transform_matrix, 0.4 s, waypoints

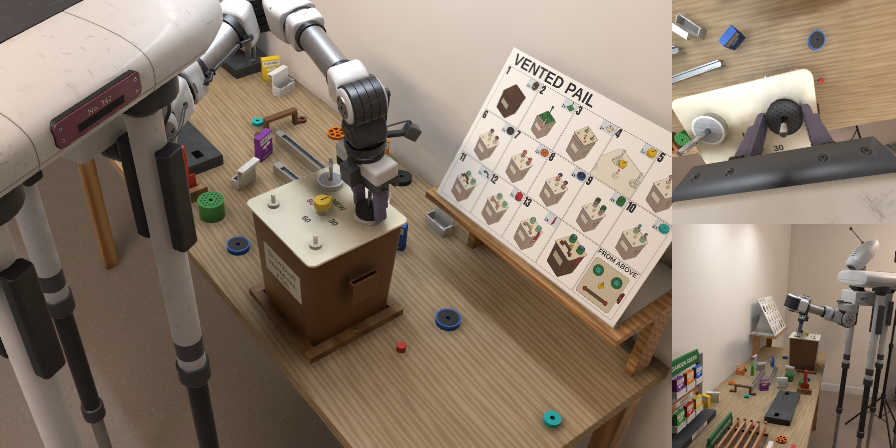R 429 -331 265, 11 -5 -99, -42 -91 0, 48. Base. Camera -512 -776 1117, 67 36 -65, 49 -87 1
matrix: 0.902 -0.418 0.105 0.429 -0.415 -0.908 -0.051 -0.331 0.117 0.003 -0.993 0.265; gripper: 0.048
base: 0.000 0.000 0.000

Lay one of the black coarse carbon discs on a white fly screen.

matrix: 0.902 -0.418 0.105 0.429 -0.415 -0.908 -0.051 -0.331 0.117 0.003 -0.993 0.266; gripper: 0.062
